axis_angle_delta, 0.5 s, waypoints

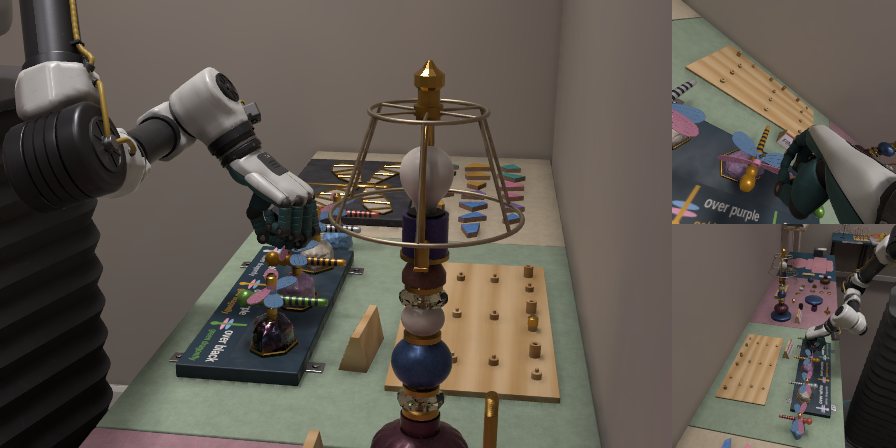R 171 -403 101, -7 0 -100, 10 -99 -1, 0, tips 17 39 106, 19 52 108, 6 43 74, -10 40 66, -21 39 59. Base. Camera -899 -967 526, 87 40 -30, 41 -91 0

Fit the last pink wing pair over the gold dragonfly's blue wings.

position: 0.0 0.0 0.0; gripper: 1.5; thumb: 0.0 -1.4 0.1; index: -0.2 1.6 0.0; middle: 0.0 0.0 0.0; ring: 0.0 0.0 0.0; little: 0.0 0.0 0.0
base: 0.0 0.0 0.0
